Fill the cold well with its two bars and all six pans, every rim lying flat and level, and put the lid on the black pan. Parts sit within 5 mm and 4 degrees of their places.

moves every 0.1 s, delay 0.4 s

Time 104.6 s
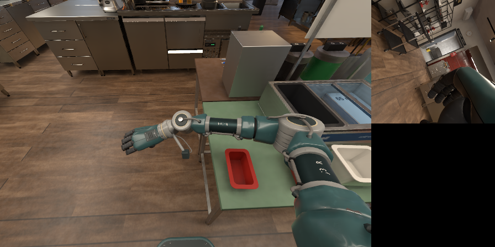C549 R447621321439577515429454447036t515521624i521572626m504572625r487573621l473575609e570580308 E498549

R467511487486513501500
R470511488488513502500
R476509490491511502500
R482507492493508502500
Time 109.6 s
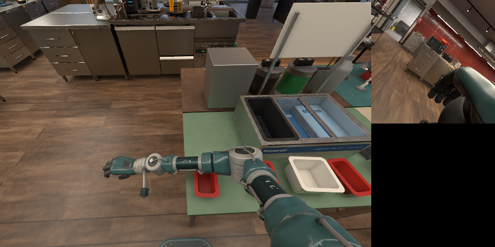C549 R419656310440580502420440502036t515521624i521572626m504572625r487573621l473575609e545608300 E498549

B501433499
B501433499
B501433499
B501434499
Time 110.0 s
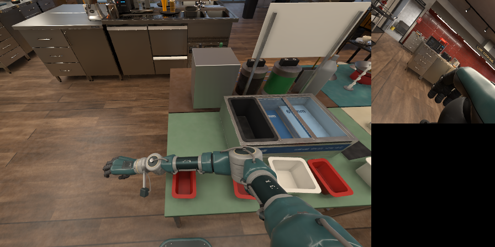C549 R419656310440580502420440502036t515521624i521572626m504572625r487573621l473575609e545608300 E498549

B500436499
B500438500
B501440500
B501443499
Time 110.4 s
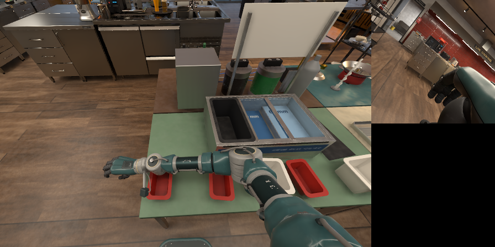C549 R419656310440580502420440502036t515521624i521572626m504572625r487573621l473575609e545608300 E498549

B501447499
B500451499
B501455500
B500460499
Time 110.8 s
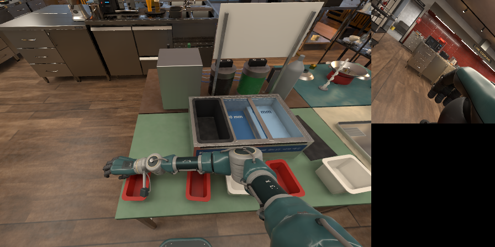C549 R419656310440580502420440502036t515521624i521572626m504572625r487573621l473575609e545608300 E498549

B501465500
B500470500
B501475500
B500481499
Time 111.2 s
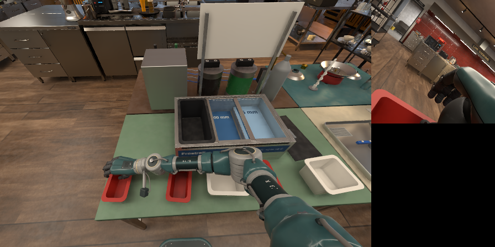C549 R419656310440580502420440502036t515521624i521572626m504572625r487573621l473575609e545608300 E498549

B500488499
B500494500
hold
hold
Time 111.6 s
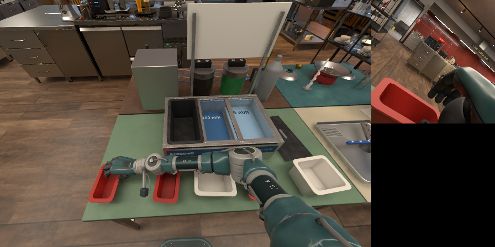C549 R419656310440580502420440502036t515521624i521572626m504572625r487573621l473575609e544608300 E498549

hold
hold
hold
hold
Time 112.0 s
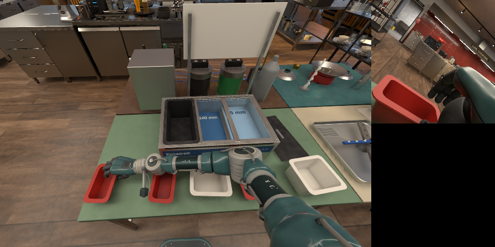C549 R419656310440580502420440502036t515521624i521572626m504572625r487573621l473575609e545608300 E498549

hold
R498509500
R497517500500499500500
R496521500
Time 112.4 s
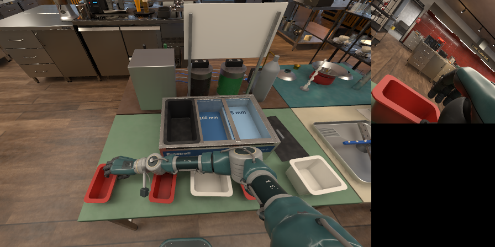C549 R419656310440580502420440502036t515521624i521572626m504572625r487573621l473575609e545608300 E498549

R496517500500499500500
R497511500
hold
hold
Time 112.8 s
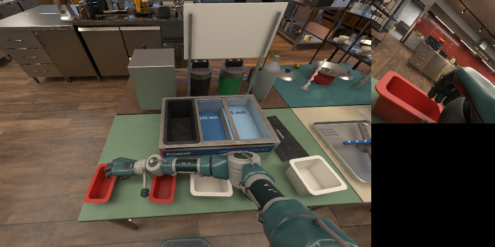C549 R419660311440580501420440501036t515521624i521572626m504572625r487573621l473575609e544611297 E498549

hold
R497503495
R494506493
R491509493
R491510497t500503500i500497500m500497500r500498500l500498500
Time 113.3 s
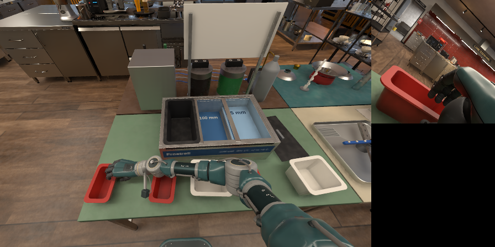C549 R418664311440580501420440501036t515521624i521572626m504572625r487573621l473575609e542615293 E498549

R491511498i500497499m500499499r500497500l500497500
R493510498t501508499i500494499m500497499
R495506498t500501500i500498500m500499500
Rt500504499i500497500m500498500
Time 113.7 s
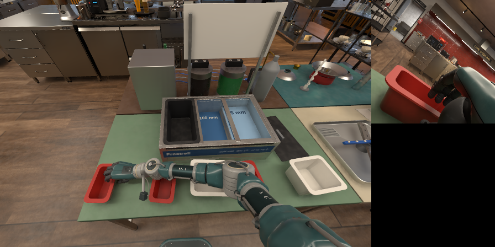C549 R415666309440580501420440501036t515521624i521572626m504572625r487573621l473575609e540617292 E498549

Rt499498500i500502500m500500501
Rt500501500i500498500m500498500r500498500l500498500
Rt500502500i500496500m500495500r500496500l500495500
Ri500496500
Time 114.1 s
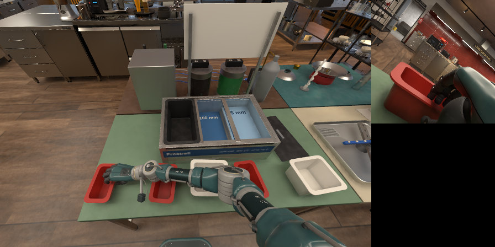C549 R413670309440580501420440501028t515526624i521568625m504569625r487570621l473572609e536620289 E498549

Rt500503500i500495500m500495500r500496500l500495500
Rt500503500i500496500m500495500r500496500l500495500
Ri500495500m500495500r500496500l500495500
Rt500503500i500495500m500495500r500496500l500495500
Rt500503500i500495500m500495500r500496500l500495500
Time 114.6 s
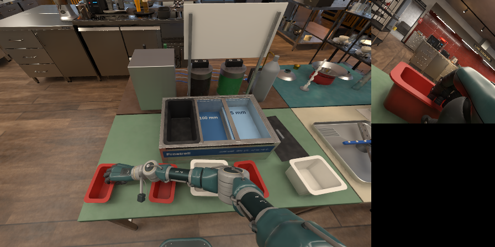C549 R413670309440580501420440501021t515528624i521564625m504564625r488566621l473567609e536620289 E498549

Rt500503500i500495500m500495500r500496500l500495500
Rt500503501i500495500m500495500r500496500l500495500
Rt500503501i500494500m500495500r500496500l500495500
Rt499504500m500495500r500496500l500497500
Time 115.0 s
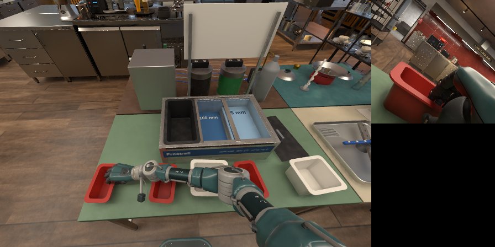C549 R413670309440580501420440501012t515531624i521558625m504559625r488561621l472561609e536620289 E498549

Rt499506500r500496500l500501500
Rt500505498i500496498m500499499r500493500l500499500
Rt501510497i500494498m501499499r500492500
Rt502514495i499492497m501497498r500499499l500499500
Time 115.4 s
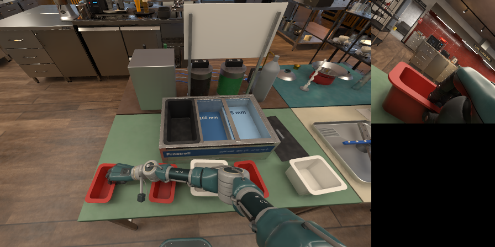C549 R413670309440580501420440501004t515534625i521553626m504553626r487556621l472555609e536620289 E498549

Rt501515495r501498499l501499500
Rt501515495i499492497m500497498r501498499
R499494499r500499499
R499486500r500498499
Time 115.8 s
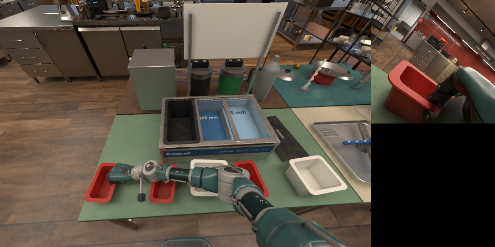C549 R413670309440580501420440501001t515536625i521551626m504552625r487551622l472554609e536620289 E498549

R499473501500502500500m500497499l500499499
R499461500500504500500
R499449500500507501500
R499442500500509501500
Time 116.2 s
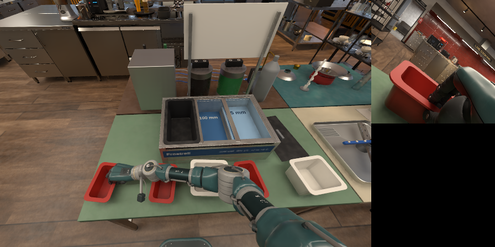C549 R413668309440580501420440501000t515536624i521551626m504551625r487551621l473554610e536619289 E498549

R501439500500511500500m500498499l500501500
R504439502500512500500e496430533
R512444506500513500500e504439523
R524451513500514500500e516449515
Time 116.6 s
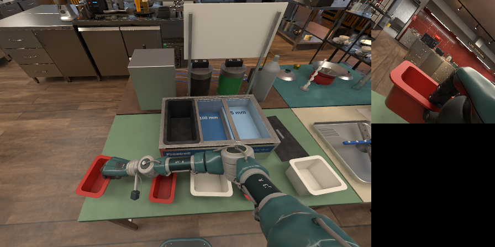C549 R413652309440580505420440507000t515536624i521551626m504551625r487551621l473553609e539607301 E498549

R535462519500514500500e528462508
R543473524501513500500e537474502
R548484526501512500500e543484497
R550492528500512500500e546491493
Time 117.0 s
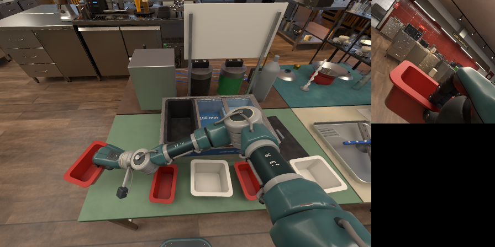C549 R417630311442580515422440520000t515536624i521551626m504551625r487551621l473554609e540580314 E498549

R550497528500511500500e547497489
R550499528500511500500e545496487
R550499527500510500500e545497484
R550499528500510500500e543497482
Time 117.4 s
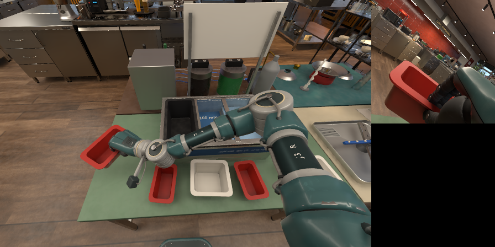C549 R435620322446580525427440534000t515536624i521551626m504551625r487551621l473554609e553568316 E498549

R550499528501511500500e539497481
R550499528501511500500e536496480
R550499528500511500500e533497479
R550499528500511499500e532497478
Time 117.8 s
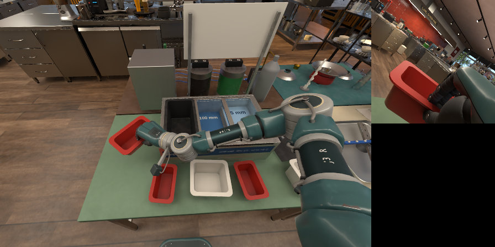C549 R455619334450580533433440545000t515536624i521551626m504551625r487551621l473554609e571566311 E498549

R550499528500511499500e529497478
R550499528500510500500e527495478
R550499528500511500500
R550499528500511500500
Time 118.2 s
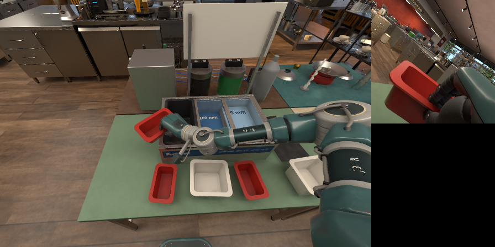C549 R476619346455580540441440554000t515536624i521551626m504551625r487551621l473554609e586565303 E498549

R549499528501511500500
R550499528501511499500e517497482
R550498528500511499500e513496485
R550497528500511500500e512498485
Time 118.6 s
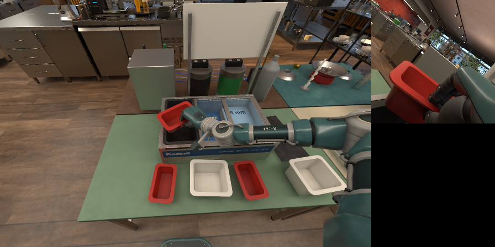C549 R496619358462580546450440563000t515536624i521551626m504551625r487551621l473554609e597563294 E498549

R550499527500511500500e510500487
R550499527501511500500e508501489
R549498528501511500500m500499500r501497499e506500492
R549498528500511500500
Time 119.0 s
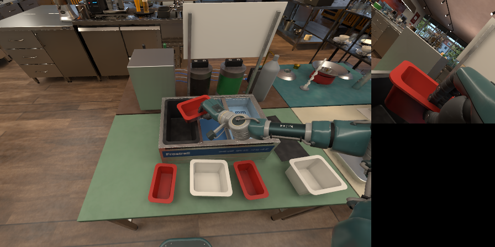C549 R517619370470580551459440569000t515536624i521551626m504551625r487551621l473554609e604562287 E498549

R549498528500511499500
R550497528500511499500
R550498528501511499500
R550498528501511500500e497503504
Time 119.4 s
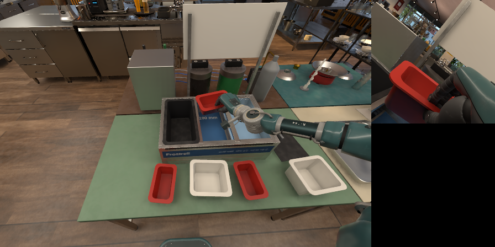C549 R537619383477580556471440574000t515536624i521551626m504551625r488551622l473554609e607562282 E498549

R547498526501510500500
R543497525500510500500
R535498520500508500500
R526497514501506499500
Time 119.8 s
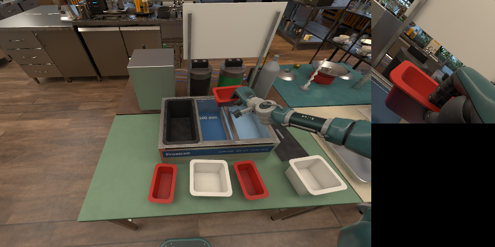C549 R558618395486580558482440578000t515536624i521551626m504551626r488551622l473554609e608562281 E498549

R515498507501504499500
hold
R500498500
R498499499500500500500
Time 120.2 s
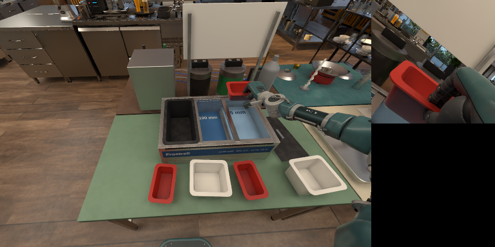C549 R575618405493580559492440580000t516536624i521551626m504551626r488551622l473554609e606563283 E498549

hold
R499498498
R499499498
R498504498497499499500
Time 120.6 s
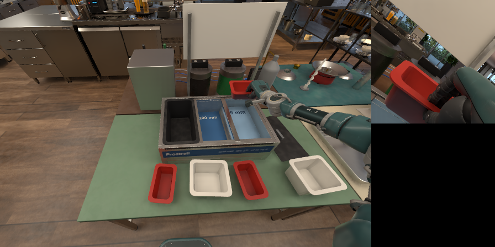C549 R578618406495580560493440580000t516536624i521551626m504551626r488551622l473554609e605564284 E498549

R495511499494497499500
R494517499493496499500
R494523499493497499500
R496526498495498499500
R497526498
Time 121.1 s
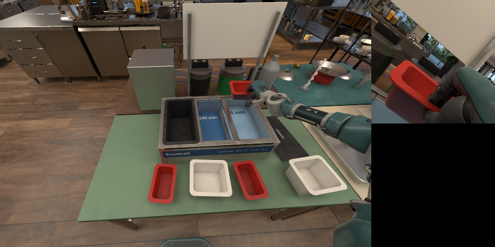C549 R578619406495581559493441581000t516536624i521551626m504551626r488551622l473554609e605564285 E498549

R499526498
R499525498
R499523498
R498519498
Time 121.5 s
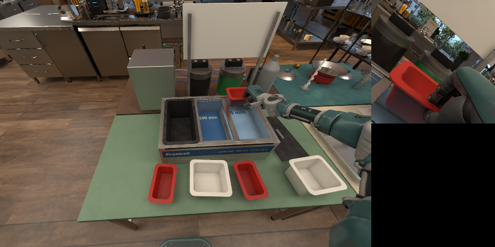C549 R576628406493586551489449585000t516537624i521551626m504551626r488551622l473554609e602565288 E498549

R499510499
hold
hold
hold
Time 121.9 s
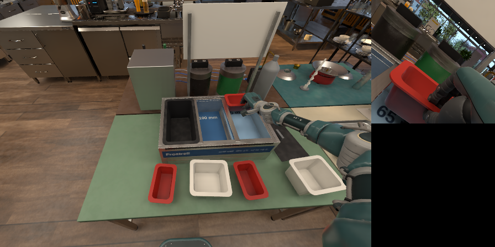C549 R576639406493586550488449585000t516536624i521551626m504551626r488551622l473554609e600575288 E498549

hold
hold
R498497498
R498496498
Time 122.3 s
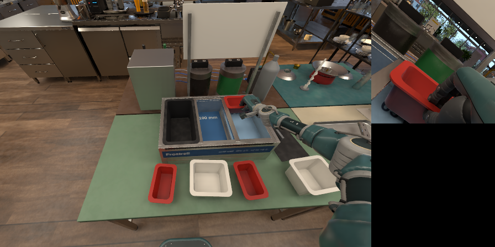C549 R576642406493586550488449585000t516537624i521551626m504551626r488551622l473554609e599579287 E498549

hold
Rt502513496m500498499r500497498
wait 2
R498499499
R499501500
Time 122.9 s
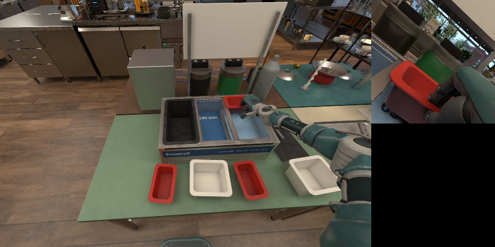C549 R576642406493586551489449585000t516536624i521551626m504551626r488551622l473554609e599578287 E498549

R499503500500500499500
R499504499
R498503499
R499503499
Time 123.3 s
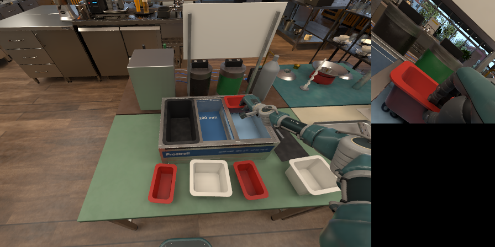C549 R576642406493586551488449585000t516536625i521551626m504551625r487550621l473554609e599578287 E498549

R499502499
R499499499
hold
hold
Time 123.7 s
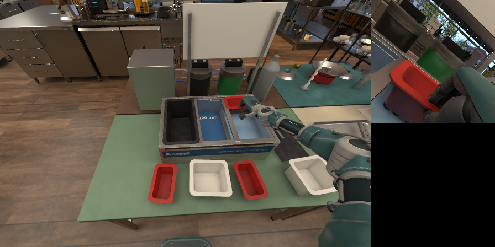C549 R576644406494586550488449585000t516536625i521551626m504551625r487550621l473554609e598580287 E498549

hold
Rt500513496
hold
Ri500493497
Rt500506499i500497499m500499500r500499499
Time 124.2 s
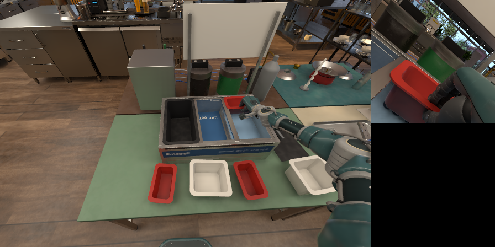C549 R576644407494586550488449585000t516537625i521551626m504551625r487550621l473554609e598580288 E498549

Rt501500500i499500500m500501500r500501500
Rt500499500i499501500l500501500
Rt500498500i500501500m500502500r500501500l500502500
Rt500498500i500502500m500502500r500502500l500503500
Rt500497500i500503500m500504500r500504500l500504500
Rt500491500i500514501m500511500r500511500l500509500
Rm500512500r500511500l499510500
Rt499495500i501508500r500509500l500508500
Rt499501500i500501499
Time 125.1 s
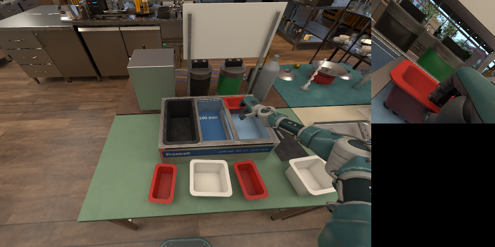C549 R576644407494586550488449585005t516534625i520554626m504553626r487553621l473557609e598580288 E498549

Ri500499499
Ri500500499
hold
hold
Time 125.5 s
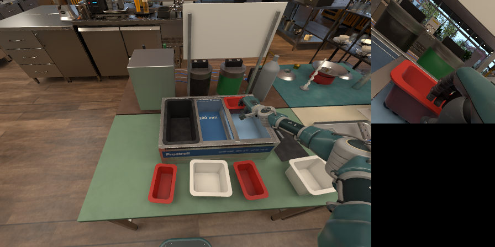C549 R576644406494586550488449585024t515526625i521566626m504565626r487564621l472567609e598580288 E498549

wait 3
R499491495t500497499i500502500m501502499r500503500l500503500
R499484490t500493499i500507500m501507499r500508500l500507500
R496479483501500500500m500506500
R491481476t500495500
R484483467502499501500
R477486460503499501500
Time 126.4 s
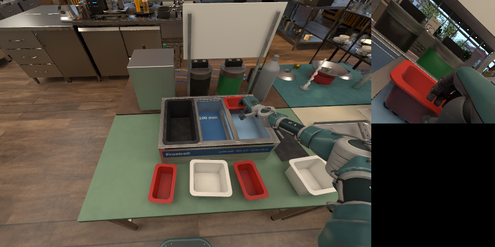C549 R576643406494586550488449585023t515528625i521566625m504566625r487566621l472568609e599580287 E498549

R473488455504499501500e518493475
R471488454504499501500
R471488454504499501500
R472489455503499501500
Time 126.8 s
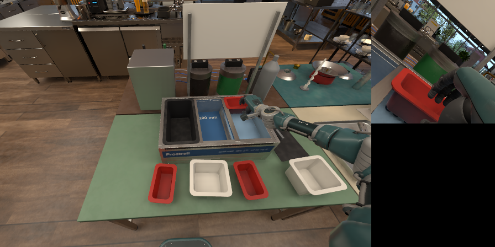C549 R573636397494585552488448584036t515521624i521572625m504572625r487573621l472574609e606571281 E498549

R474489459503499501500
R477490464503499501500
R483493472
R488495481501499500500
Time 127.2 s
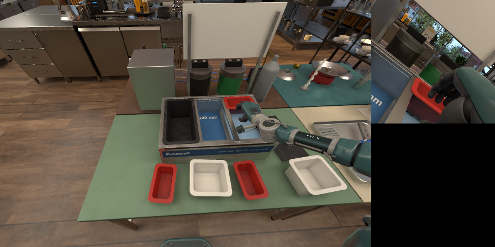C549 R563631379492582556488443581036t515521624i521572625m504572625r487573621l472574609e613569271 E498549

R493497490
hold
hold
hold
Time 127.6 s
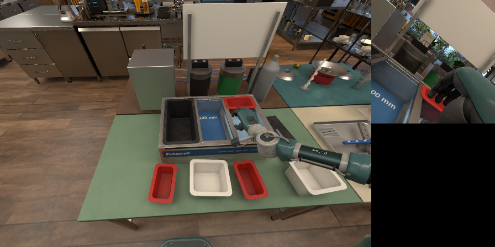C549 R554627365491580559488440579036t515521624i521572625m504572625r487573621l472574609e616569264 E498549

hold
hold
R500500499
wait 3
B499499500
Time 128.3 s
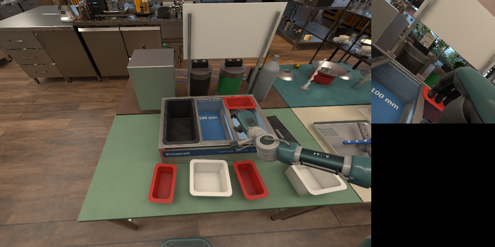C549 R553627363491580559487440579036t515521624i521572625m504572625r487573621l472574609e616568263 E498549

B496495500
B491489500
B485482500
B480475500
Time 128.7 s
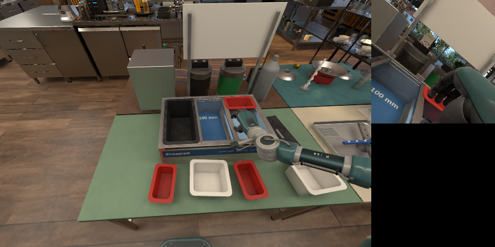C549 R553627363491580560487440579036t515521624i521572625m504572625r487573621l472574609e617568263 E498549

R500499498 B476469499
B472465499
B468461500
B465457500
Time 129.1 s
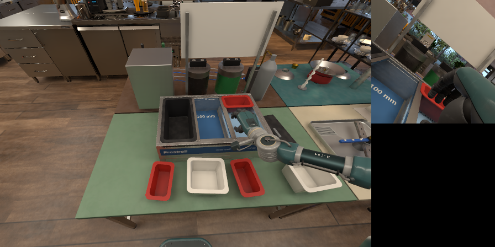C549 R554627362491580559487440579036t515521624i521572625m504572625r487573621l472574609e616568263 E498549

B462453500
B460450499
B458448500
B457447500
